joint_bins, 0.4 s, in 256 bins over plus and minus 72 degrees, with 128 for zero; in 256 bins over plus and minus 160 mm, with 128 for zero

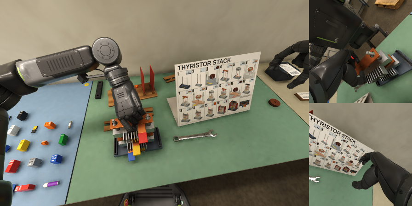R joints 105 86 -71 116 -95 85 -150, 408 -404 314, 0 0 -100, 100 0 0, 70, tips 15 4 124, 24 89 125, 7 89 125, -10 40 66, -22 39 59. L joints 92 37 -83 109 133 -86 -105, 311 63 196, -1 -32 -95, 99 15 -6, 17, tips 18 -26 106, 17 -71 108, 7 -45 63, -10 -43 56, -22 -42 51. Torso joints 259. Base. Head 0 48. Camera 105 -2 561, 62 0 -79, 0 -100 0

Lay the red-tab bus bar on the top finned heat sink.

128 128 128 128 128 128 128 184 128 128 128 128 128 128 128 128 128 128 128 128 128 128 128 125 129 125 128 125 131 125 4 128 128 128 128 128 128 128 128 128 128 128 128 128 128 128 129 128 128 128 128 128
